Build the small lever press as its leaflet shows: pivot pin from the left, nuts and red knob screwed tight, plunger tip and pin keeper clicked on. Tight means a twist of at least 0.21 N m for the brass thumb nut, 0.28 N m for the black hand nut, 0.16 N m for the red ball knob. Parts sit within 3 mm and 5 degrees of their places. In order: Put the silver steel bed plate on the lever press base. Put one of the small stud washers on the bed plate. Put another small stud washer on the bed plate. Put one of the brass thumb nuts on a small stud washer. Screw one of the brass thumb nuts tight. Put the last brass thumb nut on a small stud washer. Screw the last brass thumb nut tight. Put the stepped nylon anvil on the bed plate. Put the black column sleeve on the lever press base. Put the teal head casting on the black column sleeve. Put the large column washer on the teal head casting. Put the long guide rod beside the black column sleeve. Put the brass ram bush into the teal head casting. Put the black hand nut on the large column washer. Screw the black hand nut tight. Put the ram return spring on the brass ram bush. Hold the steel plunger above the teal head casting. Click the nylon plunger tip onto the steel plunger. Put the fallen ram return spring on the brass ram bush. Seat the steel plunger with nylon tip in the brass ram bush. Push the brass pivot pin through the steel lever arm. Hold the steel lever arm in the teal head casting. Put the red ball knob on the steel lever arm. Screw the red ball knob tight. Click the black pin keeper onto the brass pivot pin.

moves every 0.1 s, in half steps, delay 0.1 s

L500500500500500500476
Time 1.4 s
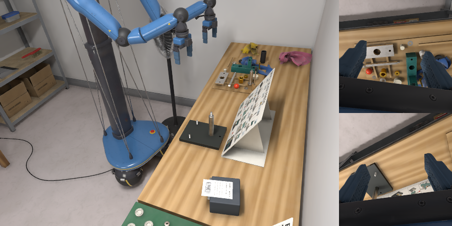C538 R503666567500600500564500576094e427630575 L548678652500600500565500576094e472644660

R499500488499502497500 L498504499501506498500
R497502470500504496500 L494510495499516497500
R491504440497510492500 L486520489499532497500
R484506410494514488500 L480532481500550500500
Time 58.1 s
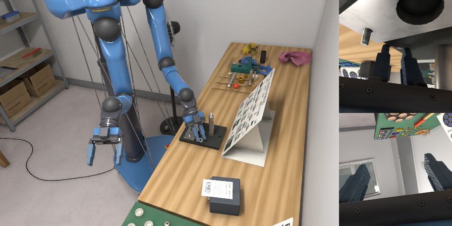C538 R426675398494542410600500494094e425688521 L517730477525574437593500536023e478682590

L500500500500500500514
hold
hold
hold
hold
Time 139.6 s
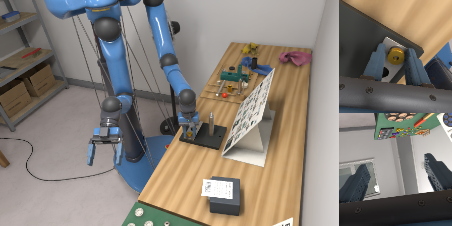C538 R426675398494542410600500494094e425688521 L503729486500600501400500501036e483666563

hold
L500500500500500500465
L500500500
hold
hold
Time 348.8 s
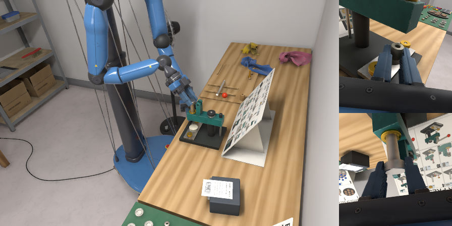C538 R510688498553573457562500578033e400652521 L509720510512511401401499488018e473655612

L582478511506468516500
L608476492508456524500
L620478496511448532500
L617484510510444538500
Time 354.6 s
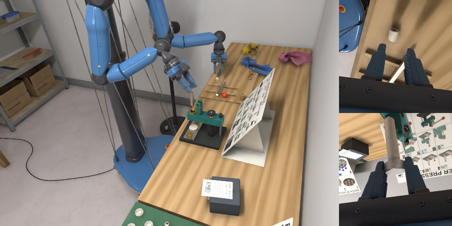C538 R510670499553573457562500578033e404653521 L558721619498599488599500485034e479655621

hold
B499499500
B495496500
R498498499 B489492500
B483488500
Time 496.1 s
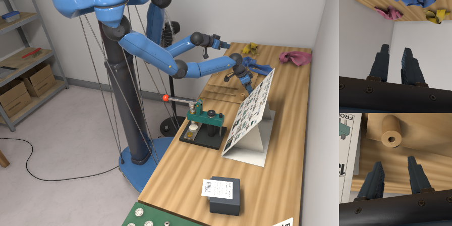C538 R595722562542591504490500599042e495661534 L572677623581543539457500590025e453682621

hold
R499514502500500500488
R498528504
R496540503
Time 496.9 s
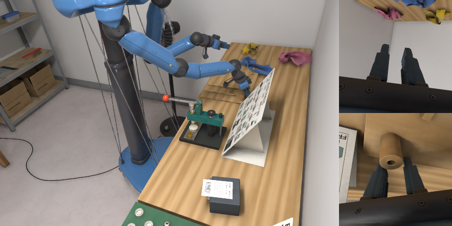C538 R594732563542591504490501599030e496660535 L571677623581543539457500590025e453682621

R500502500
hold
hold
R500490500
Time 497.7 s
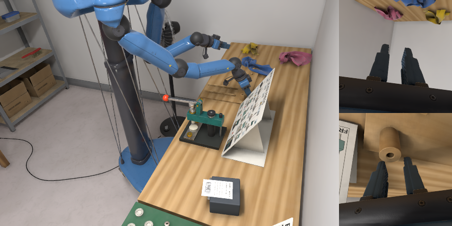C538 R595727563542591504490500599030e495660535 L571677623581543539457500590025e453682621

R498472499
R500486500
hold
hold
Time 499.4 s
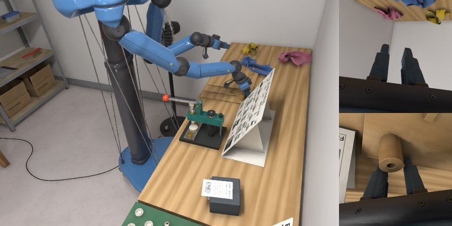C538 R595732563542591504489500599030e497659535 L571677623581543539457500590025e453682621

R500456500
R500460500
R500472500
R500486500
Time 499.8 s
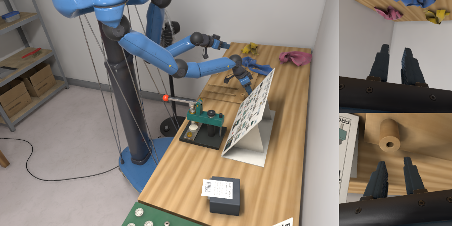C538 R595724563542591504489500599030e495661535 L571677623581543539457500590025e453682621

hold
hold
R500514500
R497528501
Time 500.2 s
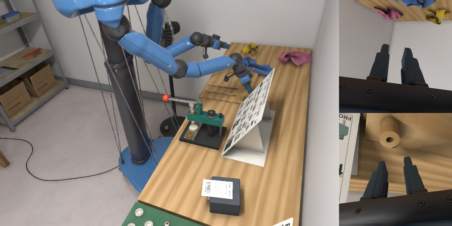C538 R595722563542591504489500599030e495661535 L571677623581543539457500590025e453682621

R497540501
R498544499 L500500500
R500534500
R500520500
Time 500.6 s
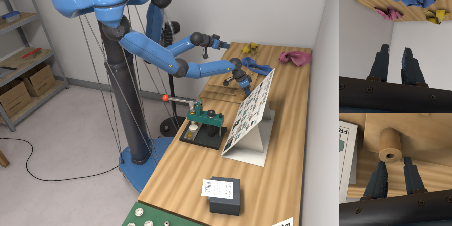C538 R595730563542591504489500599030e496660535 L571677623581543539457500590025e453682621

R500510500
hold
hold
R498488499
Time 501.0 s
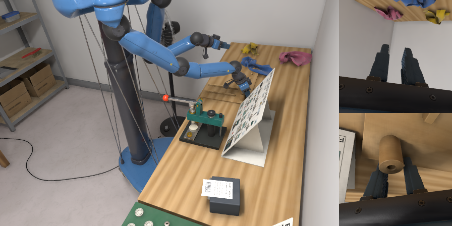C538 R595733563542591504489500599030e497659536 L571677623581543539457500590025e453682621

R498476499
R500462500
R502454501
R502460501
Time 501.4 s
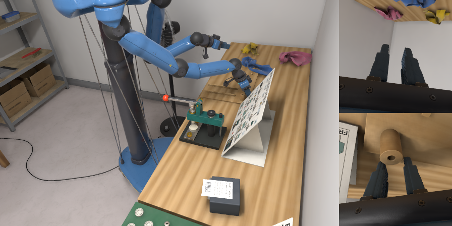C538 R595728563542591504489500599030e495660535 L571677623581543539457500590025e453682621

R500472500
R500486500
hold
hold
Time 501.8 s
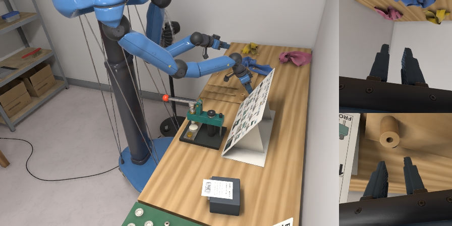C538 R595722563542591504489500599030e495661535 L571677623581543539457500590025e453682621

R500514500
R500528500
R500540500
R502544501
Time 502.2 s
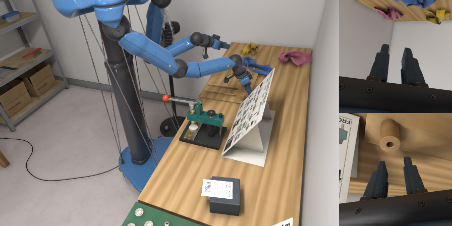C538 R595725563542591504489500599030e495661535 L571677623581543539457500590025e453682621

R500536500
R500522500
hold
R500500500
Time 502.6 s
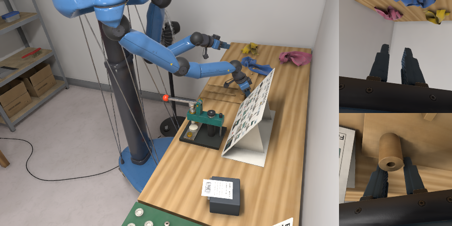C538 R595733563542591504489500599030e497658536 L571677623581543539457500590025e453682621

hold
hold
R500488500
R500476500
R500464500
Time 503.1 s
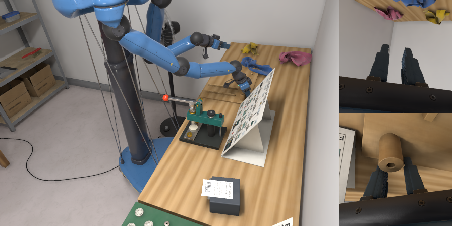C538 R595732563542591504489500599030e497659536 L571677623581543539457500590025e453682621

R498456499
R500460500
R500472500
R500486500
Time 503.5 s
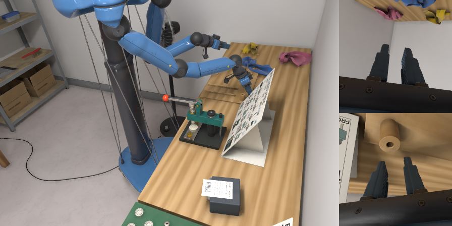C538 R595724563542591504489500599030e495661535 L571677623581543539457500590025e453682621

R500496500
hold
hold
R498512499
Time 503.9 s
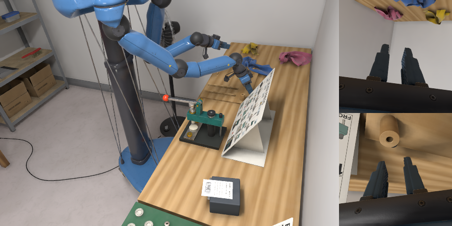C538 R595722563542591504489500599030e495661535 L571677623581543539457500590025e453682621

R497528501
R497540501
R497544501
R498536499
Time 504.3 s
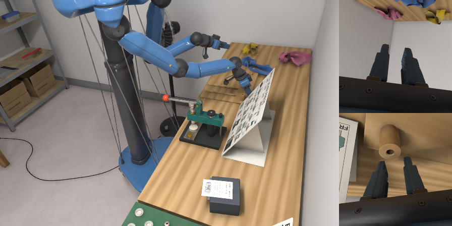C538 R595729563542591504489500599030e496660535 L571677623581543539457500590025e453682621

R500522500
hold
hold
hold
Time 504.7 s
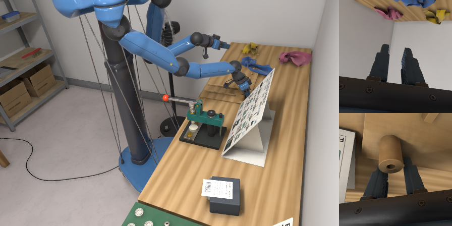C538 R595733563542591504489500599030e497659536 L571677623581543539457500590025e453682621

hold
R500490500
R500478500
R500464500
R500454500
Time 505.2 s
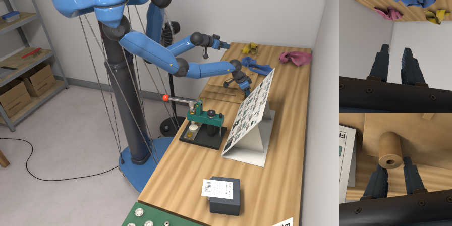C538 R595731563542591504489500599030e496660535 L571677623581543539457500590025e453682621

R500460500
R500472500
R500486500
hold
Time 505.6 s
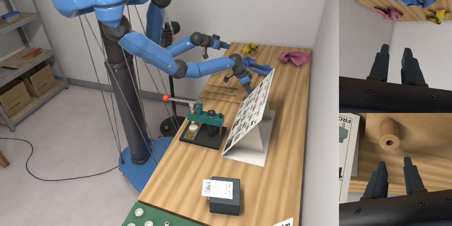C538 R595722563542591504489500599030e495661535 L571677623581543539457500590025e453682621

R500500500
hold
R500502500
R500512500
R500526500
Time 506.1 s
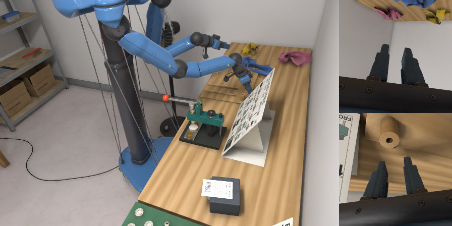C538 R595722563542591504489500599030e495661535 L571677623581543539457500590025e453682621

R498540499
R498544499
R498534499
R500520500
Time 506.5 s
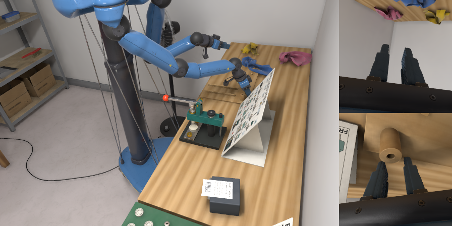C538 R595730563542591504489500599030e496660535 L571677623581543539457500590025e453682621

R500510500
hold
hold
hold
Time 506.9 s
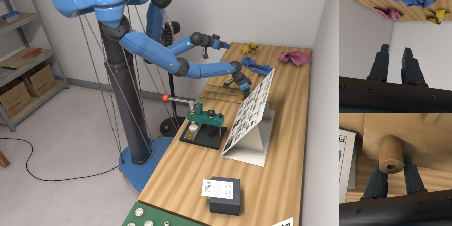C538 R595733563542591504489500599030e497659535 L571677623581543539457500590025e453682621

R500488500
R500476500
R500464500
R500456500
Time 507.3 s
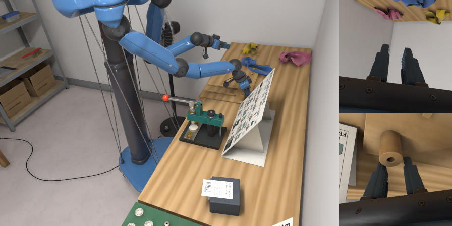C538 R595730563542591504489500599030e496660535 L571677623581543539457500590025e453682621

R500460500
R500472500
R500486500
hold
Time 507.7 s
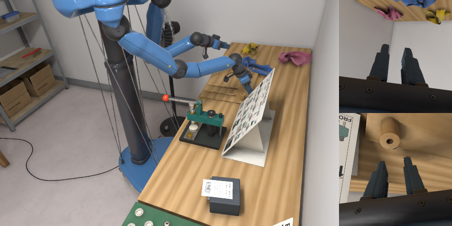C538 R595722563542591504489500599030e495661535 L571677623581543539457500590025e453682621

hold
R500514500
R500528500
R497540501
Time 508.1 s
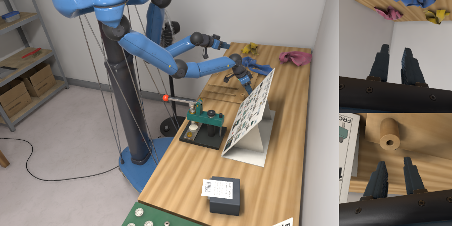C538 R595724563542591504489500599030e495661535 L571677623581543539457500590025e453682621

R497544501
R500536500
R500520500
R500508500
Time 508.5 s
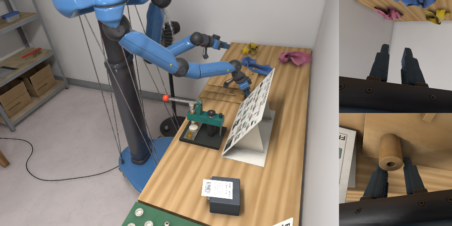C538 R595732563542591504489500599030e496659535 L571677623581543539457500590025e453682621

hold
hold
R498500499500500500470
hold
R500500500
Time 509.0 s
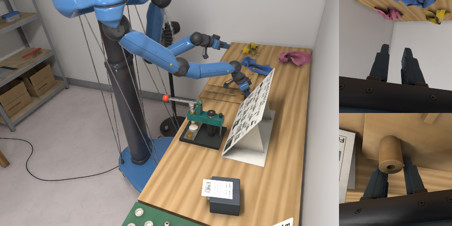C538 R595733563542591504489500599030e497659535 L571677623581543539457500590025e453682621

hold
hold
hold
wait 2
R500486500 L500500500500500500476
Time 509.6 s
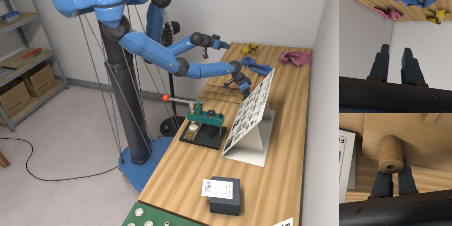C538 R595733563542591504489500599015e497659535 L571677623581543539457500590025e453682621

R500468500
R500446500
R500428500 L499500497
R500416500 L502502481496506505500
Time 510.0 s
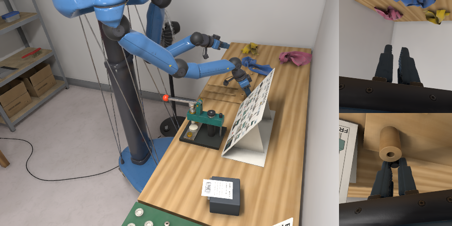C538 R595726563542591504489500599015e495661535 L572677623581543539457500590007e453682621

R500412500 L506506461489514513500
R500410500 L508512428481522522500
R502410501 L509518400473530529500
R502410501 L500520380468536533500
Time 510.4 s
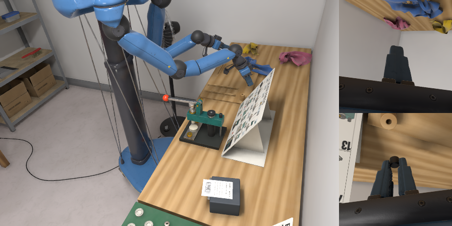C538 R594707563542591504489500599015e494662535 L573679614580553527465504594000e458683620

R501410498502500501500 L490518373466540534500
R498410490504502502500 L479518370466540534500
R495410478505506504500 L469516372466540533500
R487414454509512509500 L459514373466540533500
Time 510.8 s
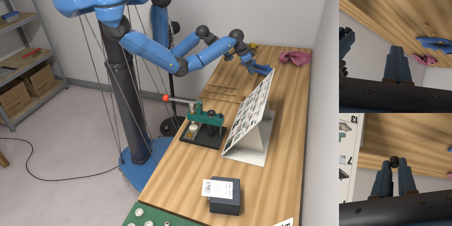C538 R594687562542591505489499599015e497659535 L571683587567574490490522597000e471686616

R482418431515516514500 L451512376465540532500
R473432414522518515500 L444512377463540531500
R466446401528522511500 L438512381460540532500
R458464395533524505500 L431510386460540532500
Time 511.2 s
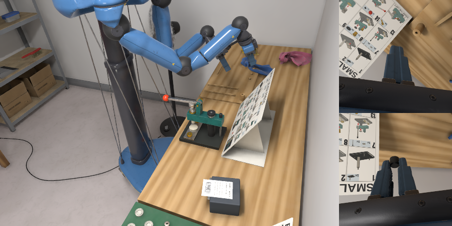C538 R590670548535593511501488599015e502656528 L561686559540579453510547588000e478686614

R451476394537522498500 L427506389458542531500
R443484397542520496500 L422506395454542531500
R437488401546520496500 L422504404450538534500
R431488404548518497500 L423502416449538533500
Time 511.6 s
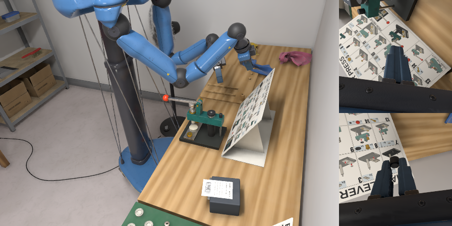C538 R580663525538587531517461590015e496663511 L546688535504564423520575563000e480686613

R424488410549516499500 L428500428445536531500
R418486416552514498500 L438500439445532531500
R412484420553514497500 L449500449450526529500
R408484424553514497500 L458500453460518523500
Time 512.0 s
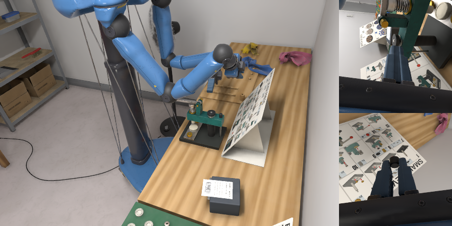C538 R564660505545570555526431567015e481671496 L531688518469526408512597523000e481686612

R403484431553512492500 L465500457472512517500
R399488438547512481500 L475500465485506508500
R396496443540514468500 L484498474495502502500
R401514452532514462500 L493498488
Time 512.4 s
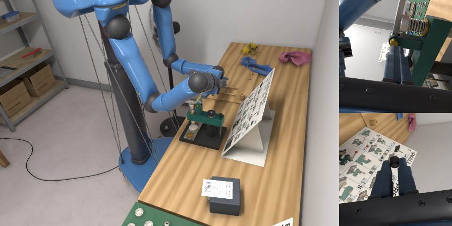C538 R543657489555542572525409534015e462679491 L523688508458501409500600500000e484686610

R407534462525514459500
R419562474518512462500
R429584481512510466500
R437596487508510470500
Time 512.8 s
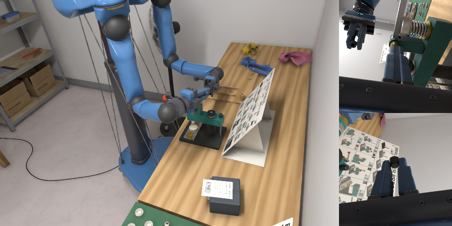C538 R522664480570510571499401515015e442685504 L522688506458500409500600500000e484686609

R447596494504510473500
R470578508503508479500
R493554519502504487500 L498500499
R510528520501502494500
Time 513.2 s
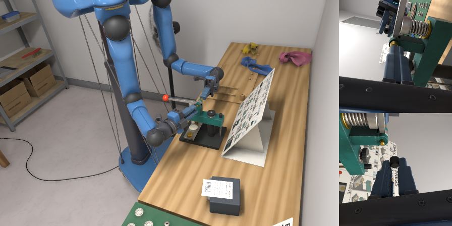C538 R511683479575491566479403511015e436686514 L522688506458500409500600500000e484686609

R518510518
R513502511
hold
hold
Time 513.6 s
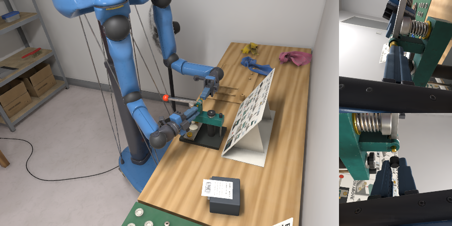C538 R514687483575489565477403511015e435686516 L522688506458500409500600500000e484686609

R503498508 L495498491
R506498516497502501500 L492498485
R508498520 L494498486
R509498518500500500500 L494500490
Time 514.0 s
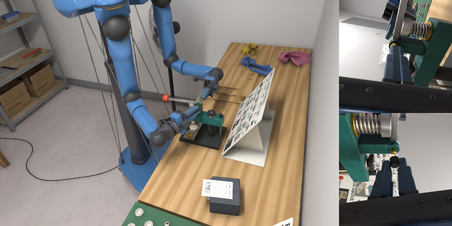C538 R514687485575490565477403512015e434686518 L521688504458500409500600500000e484686609

R506500514 L495500496
R504500511
hold
hold
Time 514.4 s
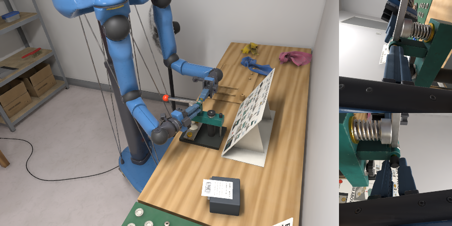C538 R515687488575490565477403512015e433686520 L521688503458500409500600500000e485686609

hold
R503500504 L499500497
R505500509 L498500495
L498500495
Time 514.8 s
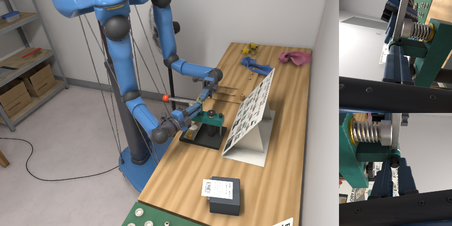C538 R516687489575490565477403512015e433686520 L521688503458500409500600500000e485686609

hold
hold
R503500499 L499498502
R500500496 L503498508
R498498495 L503500508
